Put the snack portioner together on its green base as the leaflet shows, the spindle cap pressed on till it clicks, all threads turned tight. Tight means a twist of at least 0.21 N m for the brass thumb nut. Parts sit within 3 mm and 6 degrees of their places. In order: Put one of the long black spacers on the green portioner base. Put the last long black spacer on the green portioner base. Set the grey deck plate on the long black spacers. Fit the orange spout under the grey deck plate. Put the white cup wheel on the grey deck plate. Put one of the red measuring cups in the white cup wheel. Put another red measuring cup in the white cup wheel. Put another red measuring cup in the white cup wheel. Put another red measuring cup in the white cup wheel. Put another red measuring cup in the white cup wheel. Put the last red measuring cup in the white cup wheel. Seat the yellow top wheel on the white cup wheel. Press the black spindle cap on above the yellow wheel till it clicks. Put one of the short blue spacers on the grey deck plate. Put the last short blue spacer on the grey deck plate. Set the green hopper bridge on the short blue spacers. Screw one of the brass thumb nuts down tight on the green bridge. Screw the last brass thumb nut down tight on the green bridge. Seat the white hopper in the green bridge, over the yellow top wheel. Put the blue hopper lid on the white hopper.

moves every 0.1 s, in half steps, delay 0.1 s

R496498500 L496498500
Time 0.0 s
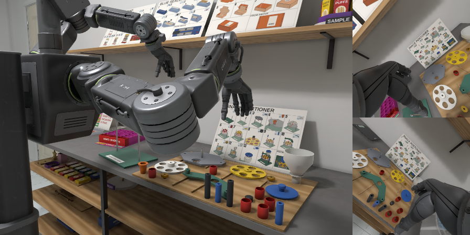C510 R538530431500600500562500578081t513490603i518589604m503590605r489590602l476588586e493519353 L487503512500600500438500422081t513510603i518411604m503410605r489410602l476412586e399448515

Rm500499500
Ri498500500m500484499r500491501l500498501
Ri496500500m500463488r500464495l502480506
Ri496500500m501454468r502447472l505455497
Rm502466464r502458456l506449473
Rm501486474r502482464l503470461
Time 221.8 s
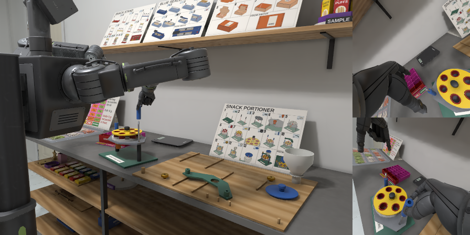C510 R456540544458591506518502598007t513524605i513551606m506537553r491535548l482534543e512495455 L419524573500600500449500414054t513506604i512415605m505464562r492466555l482468550e330475556

R496506496502500498500
R496510496
R498512498
R498512498
R498512498
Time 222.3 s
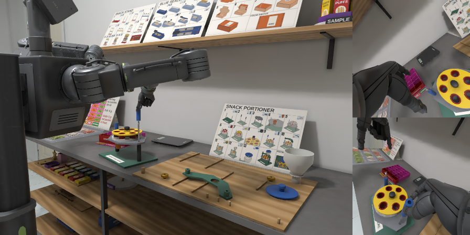C510 R456542544459591506518501598007t513524605i513551606m506537553r491535548l482534543e512496455 L419524573500600500449500414054t513506604i512415605m505464562r492466555l482468550e330475556

R498512498
R498512498
R500512498
R500512498
R500512498
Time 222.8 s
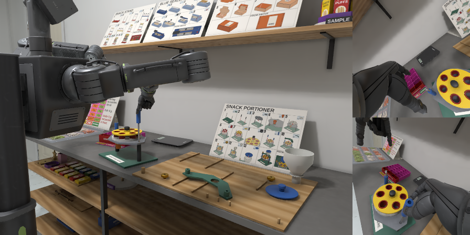C510 R456545544459591506517501598007t513524605i513551606m506537553r491535548l482534543e512497455 L419524573500600500449500414054t513506604i512415605m505464562r492466555l482468550e330475556

R498510498
R498506498
hold
hold
hold
R500516496
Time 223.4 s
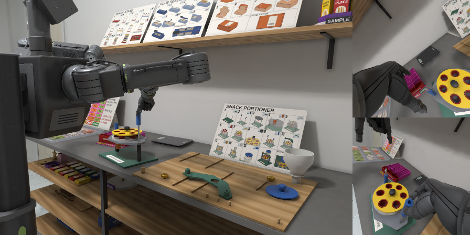C510 R456547544459591506517501598007t513524605i513551606m506537553r491535548l482534543e512498455 L419524573500600500449500414054t513506604i512415605m505464562r492466555l482468550e330475556

R500536496
R500556498
R498566498e502530508
R498570498502500500500e500532510
R498570498
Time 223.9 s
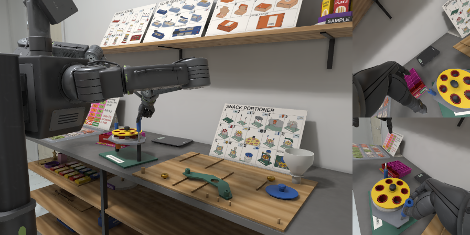C510 R456557544459591506517501598007t513524605i513551606m506537553r491535548l482534543e512503457 L419524573500600500449500414054t513506604i512415605m505464562r492466555l482468550e330475556

R498562498
R498550496
R500532496
R500514498
hold
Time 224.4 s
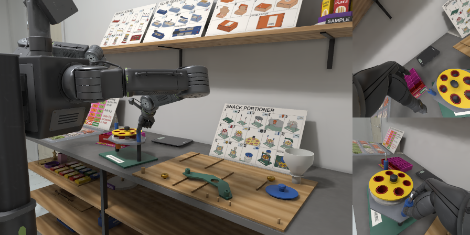C510 R456567544458591507517500598007t513524605i513550606m506537553r491535548l482534543e512509458 L419524573500600500449500414054t513506604i512415605m505464562r492466555l482468550e330475556

hold
Rt500508498i501492498r500501499l500501500
R498498498t500503499i500497499
Rt500499500i500501500r500499500l500499500
Rt500499500i500501500r500499500l500499500
R500498498t500498500i500502500
R500496498t500498500i500502500
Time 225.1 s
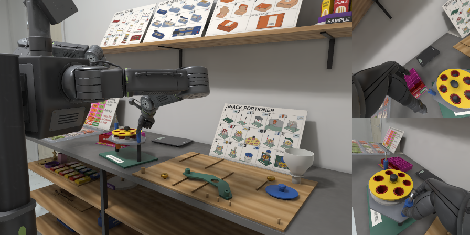C510 R456567544459591507517500598010t513522605i513553606m506537553r491535547l481534543e512509458 L419524573500600500449500414054t513506604i512415605m505464562r492466555l482468550e330475556

R506482498t500495500i500507500m500500501r500500501l501500501
R512468496t500493500i500510500m500498503r500500503l500500503
R516458495t500495500m500499506r500499503l500499502
R516458493t500498500m499500507r500499505l500499504
R512470496i500501500
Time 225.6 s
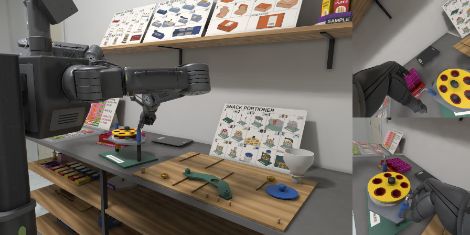C510 R459561543459591507518500598021t513516605i513563606m505536560r492533552l482533547e513505455 L419524573500600500449500414054t513506604i512415605m505464562r492466555l482468550e330475556

Rm500501503r500500503l501500503
R502494498r500500502
Rm500500501l501500501
R498498498r500500501l500500501
hold
Li501500500m500500501
Lt500501500i502499500m499499510
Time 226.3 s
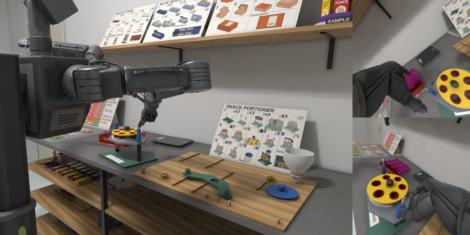C510 R459559543459591507518500598021t513516605i513563606m505537562r492534555l482533550e513504454 L419524573500600500449500414054t513506604i512415605m505464562r492466555l482468550e330475556

Lt500503499i505497499m499489528
Lt500504499i506495499m499463539
Li505496499m501452531
Lm501460513
Lm501479502
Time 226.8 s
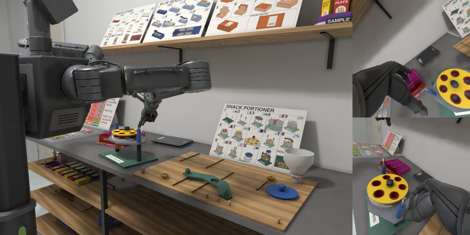C510 R459559543459591507517500598021t513516605i513563606m505537562r492534555l482533550e513504454 L419524573500600500449500414080t513510603i519412605m505424606r492466555l482468550e330475556

Lm500492499
hold
Rt500499500i500501500m500500501
Rt500494501i501508501m500501510
Rt500485501i502515501m499510528
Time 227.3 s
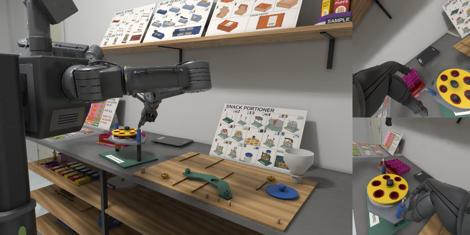C510 R459559543459591507517500598024t513514605i513566606m505536565r492534555l482533550e513504454 L419524573500600500449500414081t513510603i520411604m505410605r492466555l482468550e330475556

Rt500478499i505519499m499533539
Rt500480497i505518497m500550530
Ri505511497m501538514
Ri503505499m501523502
Rt500498500
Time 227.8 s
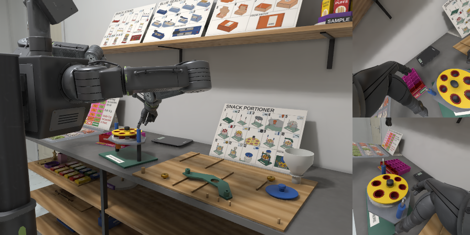C510 R459559543459591507517500598081t513490603i520589604m505586606r492534555l482533550e513504454 L419524573500600500449500414081t513510603i520411604m505410605r492466555l482468550e330475556

hold
Rm500501499
R502500496t500508502i500498501m500498500 Lt500498501i500503501m500503500
R517506485498504496500t500512502i500492501m500492500 Lt500492501i500508501m500509500
R537514470496510492500t500512501i500488501m500488500e505496474 Lt500489501i500512501m500512500
R562524453493518486500t500511500i500489500m500489500 Lt500489501i500511500m500512500
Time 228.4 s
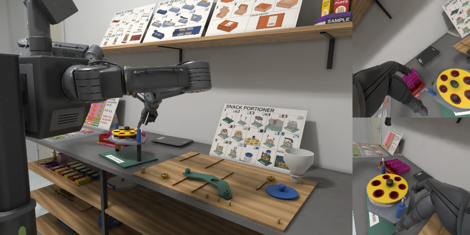C510 R461560542460591507519501598072t513498605i520583606m505584606r492534555l482533550e514504452 L419524573500600500449500414077t513507604i520418606m505416605r492466555l482468550e330475556

R582532441491524482500t500508500i500490500m500489500 Li500510499m500512500
R595538432489528478500t500510500i500489500m500488500 Lt500496499i500510500m500512500
R601540428487528479500t500510500i500489500m500488500 Lt500496498i500511500m500511500
R601540428487528477500t500503499i500500499m500499499e503506434 Lt500493499i500505500m500505500
R603542428485530477500t500509499i499498500m500497499r500501498l500500498 Lt500490500i500504500m500504500
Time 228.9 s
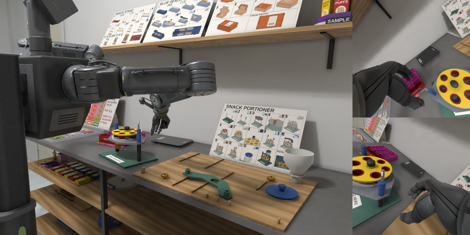C510 R482568528475597507538504592040t513514605i520566605m505566605r492534555l482533550e516506437 L419524573500600500449500414045t513493604i520435605m505436605r492466555l482468550e330475556

R601542428487530477500t500501500i500497500m500497500r500500501l501500500 Lt500498500i500502500
R601542426487530477500t500501500i500497500m500498500r500500501 Lt500494499i500506499m500505499r500500499l500499499
R601542426487528477500t500505499i500495499m500495499r500500499l501500500 Lt500497500i500501500m501500500r499500500l500499500
R603542426485530477500t499500500i500499500m500499500r500500501l500500501 Lt500498500i500501500m501500500r500500501
R603542428485530477500t500499500r500500501 Lt500493500i500502500m500502500r500500499l500500499
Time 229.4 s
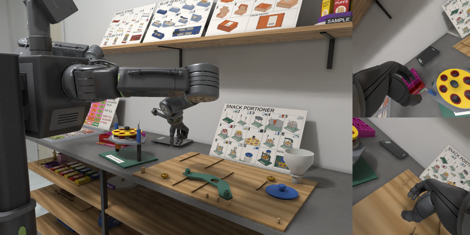C510 R502577515490600502556504583031t513518604i520562605m505562605r492534555l483533549e515509424 L419524573500600500449500414034t513486604i520439605m505439605r491466555l482467550e330475556

R603542430487528477500r500500501 L502500498t500498500i500499500m500499500r501500500l500501500
R599542432489522480500 L518510489498502500500r500500501
R592544436493516486500 L537520476498506498500r500500501l500500501
R572544449496510492500 L564534461496508496500
R549542464 L584544451496510494500e582502511
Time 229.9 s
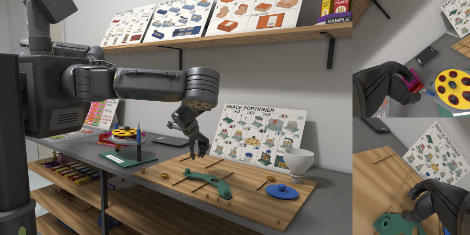C510 R526587499504600495570501572034t513516604i520563605m505563605r492534556l482533550e513512415 L425527570501600499446499416033t513484604i520438605m506437605r492466556l482467550e336475557

R525528479e502500502 L596552444496512494500
R510514492 L602556442496514494500
L602556440494514494500
L602556440494512492500
L602556440494512492500e608530496
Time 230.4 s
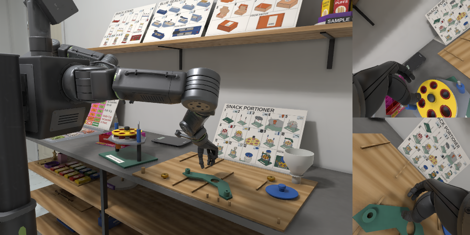C510 R529591497504600494570501571034t513516604i520563605m505563605r492534556l482533550e513512415 L445538560503600495440498420034t513484604i520438605m506437605r492466556l482467550e358478559

L604556440496514492500e606532490
R498498498 L604556440496514492500e603538484
L602560442496512492500e601548480
L596564444496512492500e595554476
L592568446496512492500e591558472
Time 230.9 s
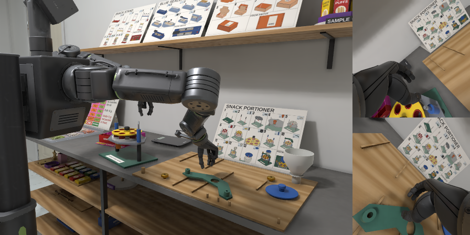C510 R529591497504600494571501571034t513516604i520563605m505563605r492534556l482533550e513512415 L467550547507599491432498426034t513484604i520438605m506437605r492466556l482467550e380486555

L584574451e589560466
L580580455e585568463
L570588459e571590467
L561594464e557618472
L547600470e543636472
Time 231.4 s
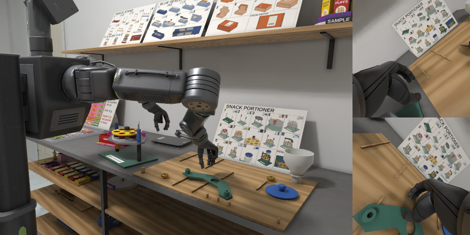C510 R529591497504600494571501571034t513516604i520563605m505563605r492534556l482533550e513512415 L485567537508599488429498430034t513484604i520438605m506437605r492466556l482467550e397503549

L535600479e523640473
L520590487e515620473
L508572494e501592480
L500544498e498554488
L498522500
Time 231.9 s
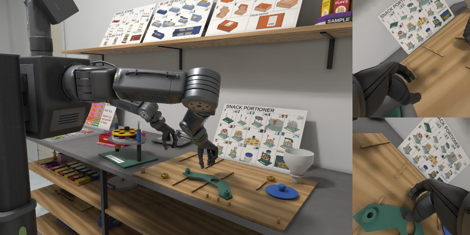C510 R529591497504600494570501571034t513516604i520563605m505563605r492534556l482533550e513512415 L492587534508599489429498429034t513484604i520438605m506437605r492466556l482467550e400525544

hold
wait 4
R496498500
hold
R496498502
R496496500
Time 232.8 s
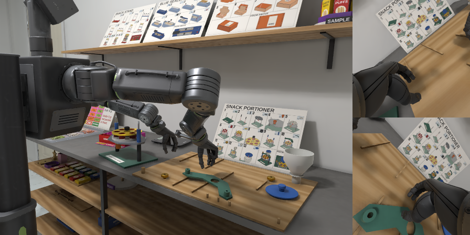C510 R529591497504600494570501571034t513516604i520563605m505563605r492534556l482533550e513512415 L492588534509599489429498429034t513484604i520438605m506437605r492466556l482467550e400526544

hold
hold
hold
B499499499
B494492490
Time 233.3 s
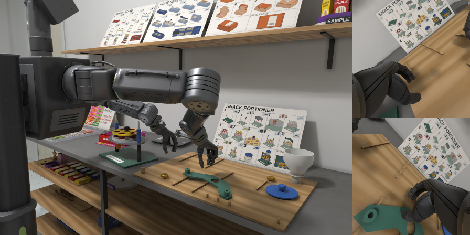C510 R529591497504600494571501571034t513516604i520563605m505563605r492534556l482533550e513512415 L492588534509599489429498429034t513484604i520438605m506437605r492466556l482467550e400526544

B485481474
B476470460
B471465453
R502500490 B473467457
B482476469
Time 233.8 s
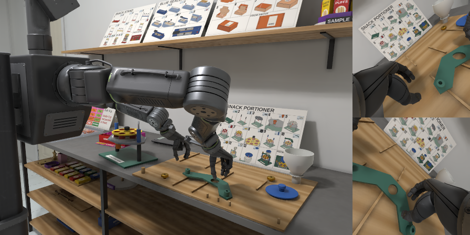C510 R541591459503600494579501561034t513516604i520563605m505563605r492534556l482533550e513512381 L509587500507599489421499439034t513484604i520438605m506437605r492466556l482467550e418526524

hold
hold
hold
hold
hold
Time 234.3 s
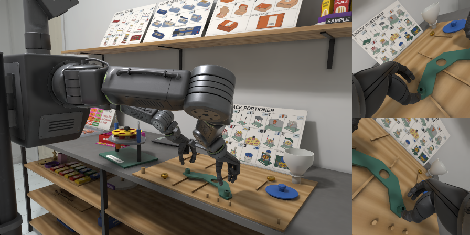C510 R541591456503600493580502559034t513516604i520563605m505563605r492534556l482533550e514512376 L510588498507599487419498441034t513484604i520438605m506437605r492466556l482467550e421526521

hold
hold
hold
hold
hold
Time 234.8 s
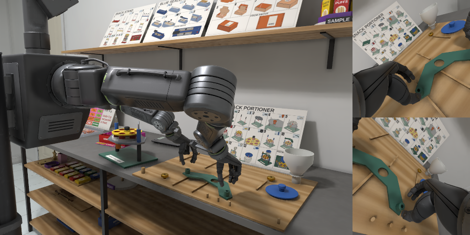C510 R542591455503600493580501559034t513516604i520563605m505563605r492534556l482533550e514512376 L511588497507599488419498441034t513484604i520438605m506437605r492466556l482467550e421526520

hold
R498518496 L496518496e498522494
R498536496500500498500 L494536498500500498500e494544490
R496550498 L494550500e487560486
R496546500 L496546502e491558482
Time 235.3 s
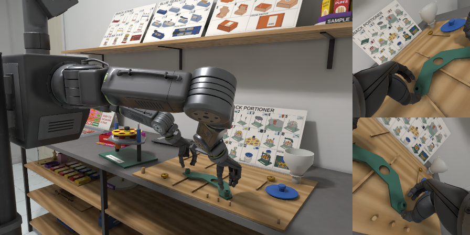C510 R542596454504600493581501559034t513516604i520563605m505563605r492534556l482533550e514513378 L511592496508599488419499441034t513484604i520438605m506437605r492466556l482467550e420532519

R496532500 L496532500
L496516498
hold
R498498498
hold
hold
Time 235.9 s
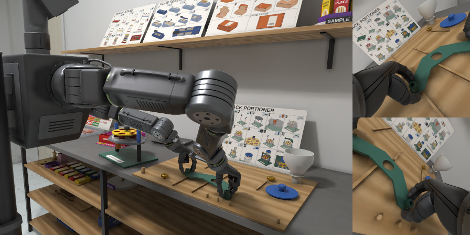C510 R542600454504600493580501559034t513516604i520563605m505563605r492534556l482533550e515514380 L510597496508599488419499441034t513484604i520438605m506437605r492466556l482467550e419537518

R498498500t500505500i500495500m500495500 Lt500495500i500504500m500505500
R498500502 L498500502e498512494
Rt500505500i500495500m500495500 Lt500495500i500505500m500505500
Rt500504500i500495500m500495500 Lt500496500i500504500m500505500
Rt500504500i500495500m500495500 Lt500496500i500504500m500505500
Rt500504500i500494500m500495500 Lt500496500i500504500m500505500
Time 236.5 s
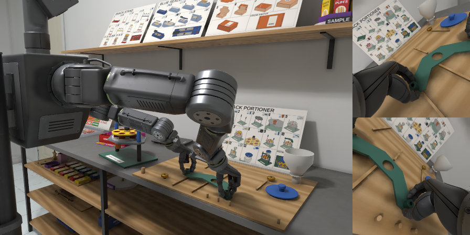C510 R542600454504600493580501559021t513522604i520556606m505556605r492534556l482533550e515514380 L511597497508599488419499441021t513477604i520444605m506444605r492466556l482467550e419538518

Rt500504500i500494500m500495500 Lt500496500i500505500m500505500
Rt500499500i500494500m500495500 Lt500502500i500505500m500505500
Rt500501500i500498500m500499500 Lt500502500i500505500m499500500
Rt500507498i499497499m500498499r500500499l500500499 Lt500495499i500501500m500501500
Rt501514496i499496498m500497498r500500497l500500498 Lt501487497i500501499m500502499r500500498l500500498
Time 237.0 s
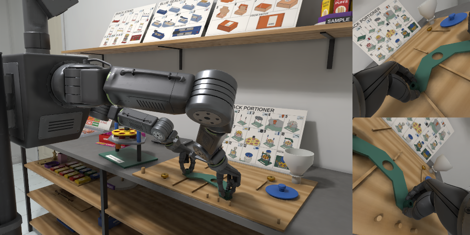C510 R542600454504600493581501559015t513523605i520550606m505551606r492534556l482533550e515514380 L511597497508599488419499441016t513478605i520450606m505449605r492466556l482467550e419538517

Rt501516495i499494497m500495497l501500498 Lt501484496i499503498m500504498l501500498
Rt501514496r500500497l501500498 Lt501487496i499505498m500505498r500500497l501500498
Rt500511497m500494498l501500498 Li499506498m499506498l501500498
Rt500509498i499495499m500495499r500500498l500500498 Lr500500498
Rr500500498l500500498 Lt501488496m499507497r500500498l500500498
R498488500r500500498l500500498 L496488500t502487496i499506498r500500498l500500498
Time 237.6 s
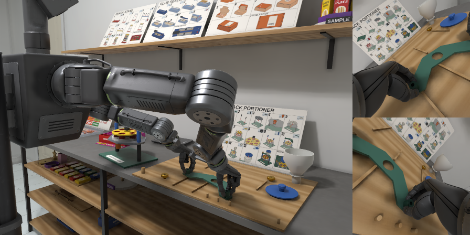C510 R542600454504600493581501559013t513525604i520551606m505551606r492534551l482533546e515514380 L510597496508599488419499441013t512474604i520449605m505449605r492466551l482467546e419538517

R498468500r500500498 L496468500500498500500r500500498e498498504
R496438502 L494438502i499507498r500500498l500500498e497484514
R490406508500498498500i499494498m500495497r500501498l500501499 L488410506500498498500t501491498i499505499m500504499r500500498e495468526
R483384517 L481388515500498498500r500499498l500499499
R473374527498496498500t500511497m500494497l500501499 L469378525t501490498i498507498m500505498l500499499
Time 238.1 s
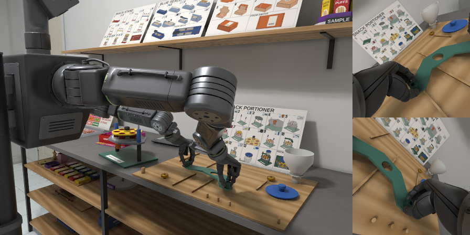C510 R541587455505600493580500560013t513526604i520551606m506551605r492534548l482534544e513511375 L509584498509599488420500440013t513474604i520448606m505449605r492466549l482467544e417534522

R462376540t500512497i499493498m499493497r500501499l500501499 L457378536498498498500t501488497m500506497e472420559
R450382552t500513496 L446386548t501487496i499508497m500507497r499499499l500499499e463392568
R438394563498498500500l500501499 L434396561498496500500i499508497e447390570
R429404573498496498500r499501499 L425408571498496500500e433408567
R421416579i498493497 L419418577r500499499
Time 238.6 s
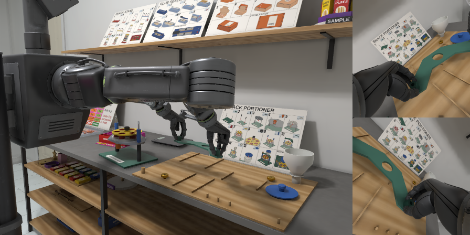C510 R529561468506600492579500561012t513526604i521551606m505551605r491536547l482535543e515505380 L497559509510599487421500438012t513474604i520448605m505449605r491465547l482465543e408515536

R415428585498496498500e524454599 L413432584498498500500e406432558
R412440590e517434615 L409442588498498500500e396446552
R410450592e505414626 L406452590498498500500e388458547
R408458594498498498500e487398635 L402460592498498500500e386480545
R406464596e470392639 L402466594498498498500e381488535
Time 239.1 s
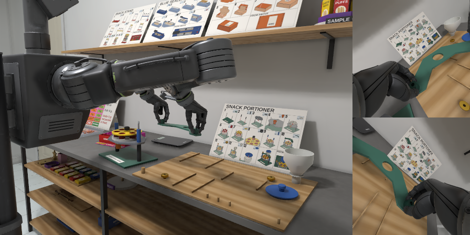C510 R513551485506599491578500563012t513526604i520550605m505551605r491536547l482535543e518491404 L480549526511598486422500437012t512474604i520449605m505449605r492464547l482465543e386505547

R404470596498496498500e450392642 L400474594e381494527
R404474596e438406639 L400480594498498500500e381498519
R404476596e425418633 L400482594498498500500e384510511
R406478596500498498500e423444625 L400484596498496500500
R406480596500496498500e417456617 L402484596
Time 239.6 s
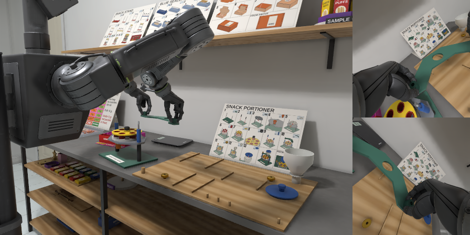C510 R492545506508599490577500564012t513526604i520550605m505551605r491536547l482535543e504471433 L459545546512598485423500436012t512474604i520449605m505449605r492464547l482465543e360505551

R406482596e412470610 L402486596498496498500
R406482596e414484604 L402484594
R406482594500496498500e420502597 L402486592
R406484594e422516591 L404486592500498500500
R408488592e431536587 L406490592500498500500
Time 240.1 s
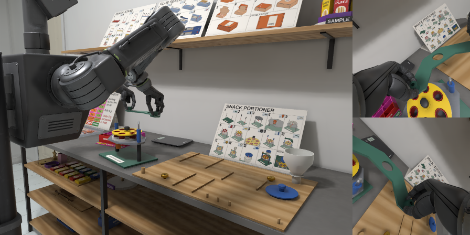C510 R470542529510599488576500565012t513526604i520550605m505551605r491536547l482535543e486468455 L435542568514598484424500435012t512474604i520449605m505450605r492464547l482465543e339506547

R411498588e445562584 L409498588
R417512581e455580580 L415510583
R435528565e461578568 L433526565
R460542540i499493498m500492496e474566547 L458540542
R483540517 L481540517
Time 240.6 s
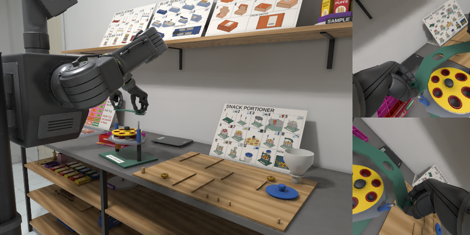C510 R455545543509599488575501566012t513526604i520550605m505551605r491536547l482535543e475481471 L421546583514598484425500434012t512474604i520449605m505450605r492464547l482465543e329508543

R498526502 L494524502
Lt503487496i498508497
hold
hold
hold
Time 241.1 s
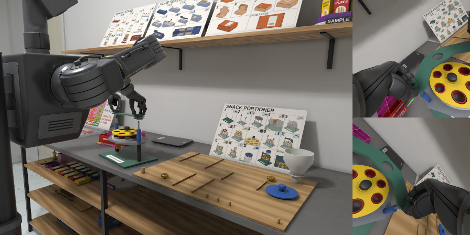C510 R455549544509599489575500566012t513526604i520550605m505551605r491536547l482535543e475484472 L420549584514598484425500434012t513474604i520448605m505450605r492464547l482465543e328509543

L500498498
hold
R502498494 L502498496
R504500492 L504496494
hold
hold
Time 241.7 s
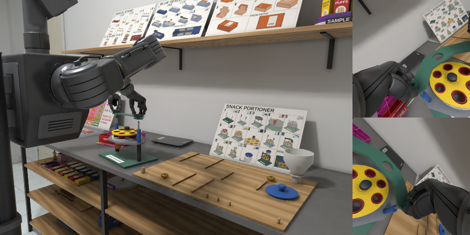C510 R455549544509599489575500566012t513526604i520550605m505551605r491536547l482535543e475484472 L420549584514598484425500434012t513474604i520448605m505450605r492464547l482465543e329509543

hold
L500498498502498498500
R498500496506500494500 L498502498506498494500
R498504494510500490500 L496504496510500490500
R498504494510500490500 L496502494510500492500
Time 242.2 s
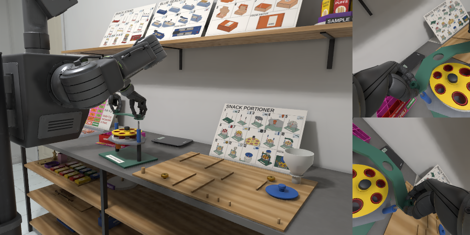C510 R455549544512599492575497566012t513526604i520550605m505551605r491536547l482535543e475484472 L420549584516598487425504434012t513474604i520448605m505450605r492464547l482465543e327509543

hold
L500498496502500498500
hold
hold
hold
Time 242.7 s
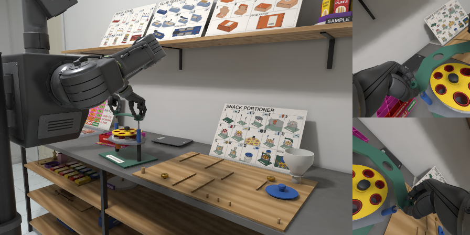C510 R455550544514599494575493566012t513526604i520550605m505551605r491536547l482535543e474483472 L420550583519598489425507434012t513474604i520448605m505450605r492464547l482465543e326510542

R498498496 L498498498
R498502496 L498502498
R498504496 L498504498
R500508498t498512496 L500508498
R500510498 L500510498
R500512496 L500510498
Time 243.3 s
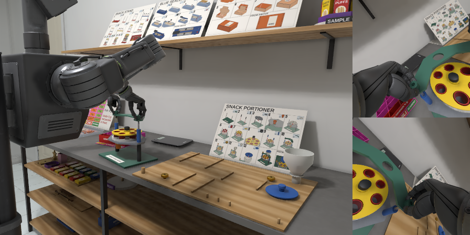C510 R455551544514599494575493565012t513526604i520550605m505551605r491536547l482535543e474484472 L420551584519598489425507434012t513474604i520448605m505450605r492464547l482465543e326510542

R500510496 L500508496
hold
Lt501487496i498509497m500504498
hold
hold
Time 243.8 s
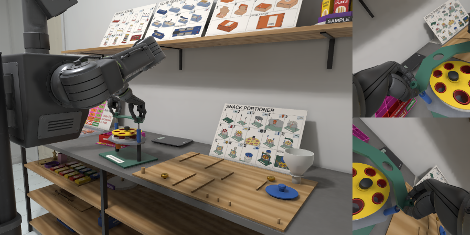C510 R455553544514599494575493566012t513526604i520550605m505551605r491536547l482535543e474485473 L420553584519598489425507434012t513474604i519448605m505450605r492464547l482465543e326511542

R502502496502500498500 L500502496502500498500
R502508494 L500506496
R502512494 L500510496
R500512496 L500510498
L500508498
hold
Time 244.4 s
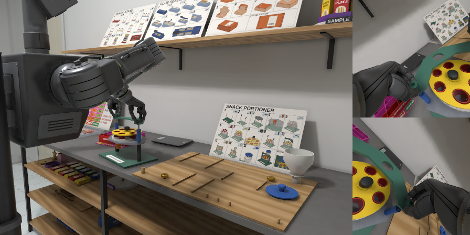C510 R455555544515599494575492565012t513526604i520550605m505551605r491536547l482535543e474486473 L420555583519598489425508434012t513474604i519448605m505450605r492464547l482465543e326511542

hold
hold
R502510496502500500500e506520504 L500506496
R502520496 L500518496502500500500
R502530496 L500526496
R500528496502498500500 L502526498
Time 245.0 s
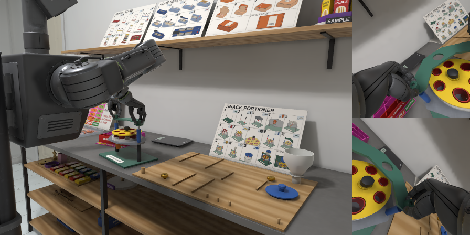C510 R455557544515599495575492565012t513526604i520550605m505551605r491536547l482535543e475489474 L420557583519598490425508435012t513474604i519448605m505450605r492464547l482465543e326512542

R500520496t500513496 L500516498
hold
hold
hold
Rt500506498i499497499m500496498 Lt500494498i500505498m500502499
R500498496t499500500i500499500m500499500 Lt500501500i500501500m500501500
